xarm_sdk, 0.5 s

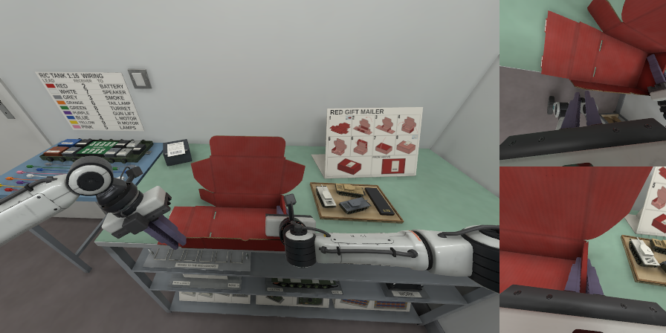R 562 -92 27, 82 0 -57, 0 -100 -1, 10. L 402 207 80, 4 -38 -93, 35 -86 37, 12. Base. Head 2 38. Camera 156 4 532, 79 3 -61, 4 -100 0
right.set_servo_cartesian([561.7, -91.6, 27.4, -179.4, -55.2, -0.5])
right.set_gripper_position(63)
left.set_servo_cartesian([402.3, 206.8, 80.1, 158.4, 5.6, 19.7])
left.set_gripper_position(79)
base.move(0.0, 0.0, 0.0)
head.move(2.4, 37.8)

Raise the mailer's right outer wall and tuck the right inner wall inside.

right.set_servo_cartesian([560.9, -92.3, 22.7, -179.2, -56.5, -0.7])
right.set_gripper_position(51)
left.set_servo_cartesian([400.3, 207.3, 52.0, 158.7, 5.5, 19.2])
left.set_gripper_position(7)
